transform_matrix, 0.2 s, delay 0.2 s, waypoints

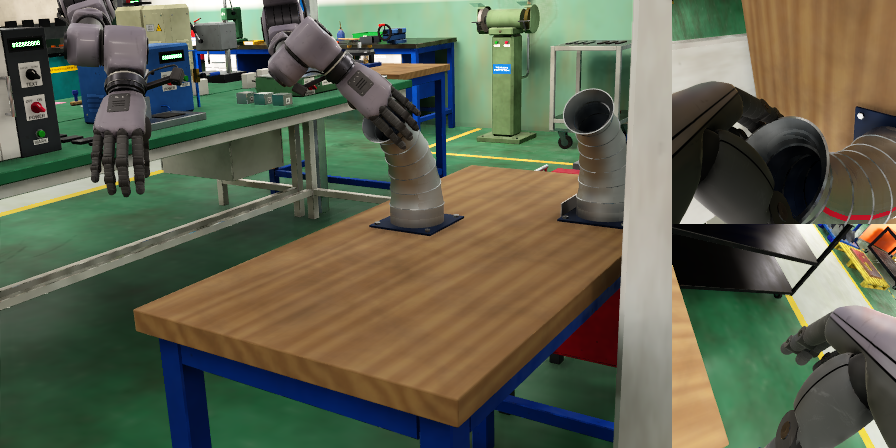R 623 0 215, 0 0 -100, 100 0 0, 96, tips 15 -12 123, 26 105 124, 5 106 125, -16 106 122, -40 102 103. L 326 433 226, -59 51 -62, -80 -47 38, 96, tips 15 12 123, 26 -110 123, 5 -105 125, -16 -104 121, -38 -96 106. Base. Camera 1898 244 485, -96 5 -28, 7 100 -5
right matrix: 0.000 1.000 0.000 0.623 1.000 0.000 0.000 0.000 0.000 0.000 -1.000 0.215; gripper: 0.096; thumb: 0.015 -0.012 0.123; index: 0.026 0.105 0.124; middle: 0.005 0.106 0.125; ring: -0.016 0.106 0.122; little: -0.040 0.102 0.103
left matrix: 0.099 -0.798 -0.594 0.326 -0.718 -0.471 0.513 0.433 -0.689 0.375 -0.620 0.226; gripper: 0.096; thumb: 0.015 0.012 0.123; index: 0.026 -0.110 0.123; middle: 0.005 -0.105 0.125; ring: -0.016 -0.104 0.121; little: -0.038 -0.096 0.106
base: 0.000 0.000 0.000

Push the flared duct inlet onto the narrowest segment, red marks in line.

right matrix: 0.000 1.000 0.000 0.623 1.000 0.000 0.000 0.001 0.000 0.000 -1.000 0.215
left matrix: 0.099 -0.798 -0.595 0.337 -0.718 -0.471 0.513 0.423 -0.689 0.376 -0.619 0.238; thumb: 0.015 0.027 0.116; index: 0.028 -0.127 0.111; middle: 0.005 -0.120 0.117; ring: -0.017 -0.120 0.114; little: -0.042 -0.113 0.095
